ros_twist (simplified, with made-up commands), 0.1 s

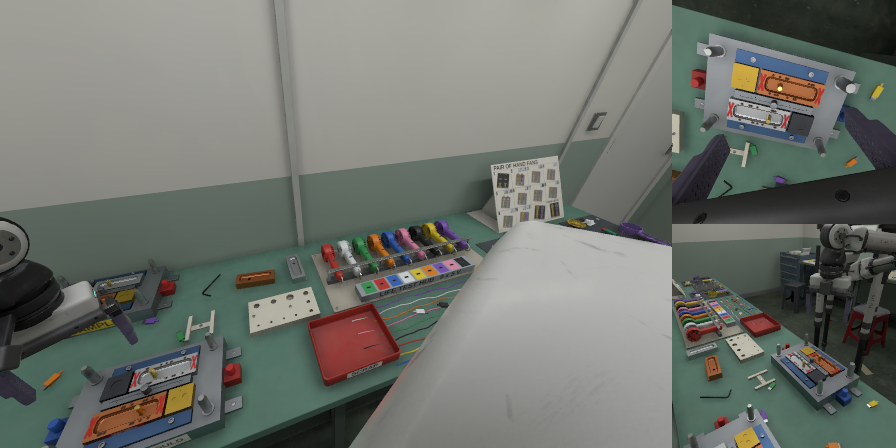R 654 55 239, 0 0 -100, 0 100 0, 110. Base. Head -46 32. Camera 233 -65 620, 58 -61 -54, -72 -69 0

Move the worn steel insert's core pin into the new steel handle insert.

twist: {linear: {x: 0.000, y: 0.000, z: 0.000}, angular: {x: 0.00, y: 0.00, z: 0.00}}
gripper: {position: 0.110}
cmd_vel: {linear: {x: 0.086, y: -0.046}, angular: {z: -0.14}}
head: {pan: 0.00, tilt: 0.00}
